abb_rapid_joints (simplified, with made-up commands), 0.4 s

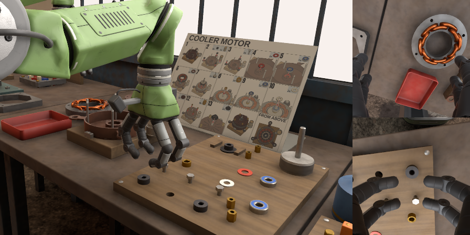R joints -13 -26 64 60 41 -122 -37, 435 -120 39, -1 -2 -100, -3 100 -2, 33, tips 18 -24 131, 18 25 130, -18 24 131, -18 -24 131. L joints 25 6 61 37 133 130 -133, 526 406 126, 0 0 -100, 48 -88 0, 126, tips 18 74 147, 18 -74 147, -18 -74 147, -18 74 147. Torso joints 737. Base. Camera 62 -554 307, 67 68 -30, 72 -69 6
T_ROB_R: MoveAbsJ [-12.7,-26.5,64.4,60.1,41.4,-122.1,-37.0], v10, fine, tool0;
T_ROB_R: g_MoveTo 32.9;
T_ROB_R: Set_thumb [18.4,-24.3,130.8];
T_ROB_R: Set_index [18.4,24.5,130.3];
T_ROB_R: Set_middle [-18.4,24.2,130.5];
T_ROB_R: Set_ring [-18.4,-24.5,130.5];
T_ROB_L: MoveAbsJ [25.0,5.7,60.5,37.2,133.0,130.0,-133.5], v10, fine, tool0;
T_ROB_L: g_MoveTo 126.1;
T_ROB_L: Set_thumb [18.4,74.0,146.6];
T_ROB_L: Set_index [18.4,-74.1,146.5];
T_ROB_L: Set_middle [-18.4,-74.1,146.5];
T_ROB_L: Set_ring [-18.4,74.1,146.5];
Set_torso [737.0];
Set_base [0.0,0.0,0.0];

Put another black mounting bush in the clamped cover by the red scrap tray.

T_ROB_R: MoveAbsJ [-12.6,-23.7,58.5,58.7,37.7,-114.8,-41.2], v100, fine, tool0;
T_ROB_R: g_MoveTo 33.1;
T_ROB_R: Set_index [18.4,24.5,130.0];
T_ROB_R: Set_middle [-18.4,24.1,130.5];
T_ROB_R: Set_ring [-18.4,-24.6,130.4];
